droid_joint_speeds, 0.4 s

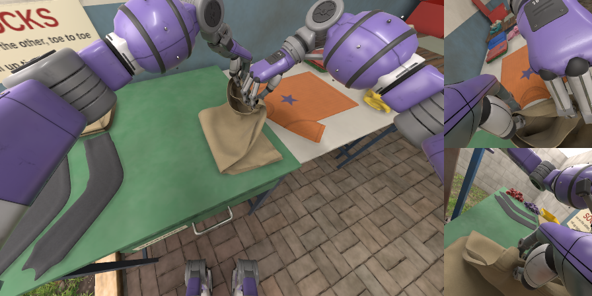R joints 106 36 -65 72 120 -87 -72, 538 -98 952, -6 19 -98, -30 93 20, 0, tips 13 46 121, 27 55 124, 4 60 126, -13 56 123. L joints 113 14 -72 66 78 -65 -3, 638 -53 951, -1 0 -100, -60 80 0, 0, tips 19 -49 121, 20 -61 126, 4 -54 124, -13 -50 122. Torso joints 368. Base. Head 0 55. Camera 177 0 1236, 57 0 -82, 0 -100 0

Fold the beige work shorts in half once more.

[-0.19, 0.00, 0.04, -0.30, -0.02, -0.04, -0.37, 1.00, 0.000, 0.000, 0.000, 0.000, 0.000, 0.000, 0.000, 0.000, 0.000, 0.000, 0.000, 0.000, -0.14, -0.25, -0.05, -0.34, -0.12, 0.19, -0.07, 1.00, 0.000, 0.000, 0.000, 0.000, 0.000, 0.000, 0.000, 0.000, 0.000, 0.000, 0.000, 0.000, 0.000, 0.000, 0.000, 0.000, 0.00, 0.00]
